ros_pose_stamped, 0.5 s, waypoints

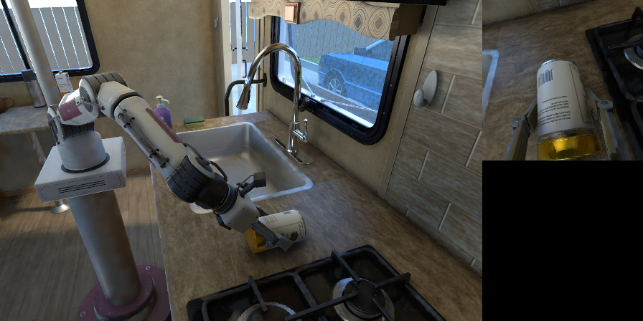R 521 -610 207, 69 1 -72, 1 -100 0, 76. Camera 272 -1088 713, 28 82 -49, 94 -33 -2
pose: {position: {x: 0.5209, y: -0.6104, z: 0.2072}, orientation: {x: -0.928, y: -0.003, z: -0.373, w: 0.002}}
gripper: {position: 0.0764}

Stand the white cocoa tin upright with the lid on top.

pose: {position: {x: 0.5213, y: -0.5874, z: 0.2513}, orientation: {x: -0.927, y: -0.009, z: -0.375, w: -0.001}}
gripper: {position: 0.0666}
